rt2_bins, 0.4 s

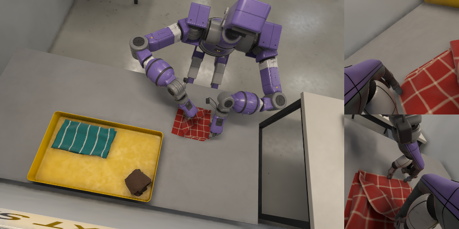R 505 -116 865, 0 0 -100, 47 88 0, 0, tips 14 40 124, 17 49 125, 6 45 63, -10 43 55. L 551 30 815, -2 0 -100, -100 -7 2, 30, tips 14 -15 125, 15 -78 125, 6 -43 74, -10 -41 66. Base. Camera 939 -240 1882, -38 4 -93, -20 97 12

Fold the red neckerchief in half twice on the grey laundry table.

0 128 128 128 128 128 128 254 128 128 128 128 128 128 128 128 128 128 128 128 128 128 127 128 128 128 190 129 124 128 128 132 128 128 128 128 128 128 128 128 128 128
